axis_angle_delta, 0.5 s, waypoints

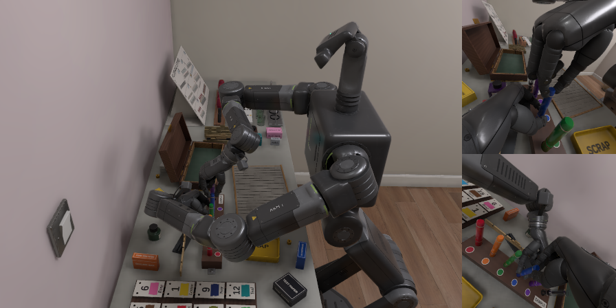R 381 -7 148, 0 1 -100, 99 11 0, 3, tips 14 33 125, 17 58 126, 7 45 77, -9 40 69, -21 39 61. L 384 -7 70, -74 -1 -67, -1 100 0, 3, tips 16 -34 124, 16 -58 126, 7 -45 63, -10 -43 56, -22 -42 51. Base. Camera 310 999 980, 1 -83 -56, -100 -2 2

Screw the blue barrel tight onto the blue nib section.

right position: 0.0 0.0 -0.1; gripper: 1.0; thumb: 0.1 -0.5 -0.1; index: 0.0 0.5 0.0; middle: 0.0 0.0 -0.1; ring: 0.0 0.0 -0.1; little: 0.0 0.0 0.0
left position: 0.1 0.1 0.1; gripper: 0.0; thumb: 0.1 -0.9 -0.3; index: 0.1 1.1 -0.3; middle: 0.0 0.0 0.0; ring: 0.0 0.0 0.0; little: 0.0 0.0 0.0
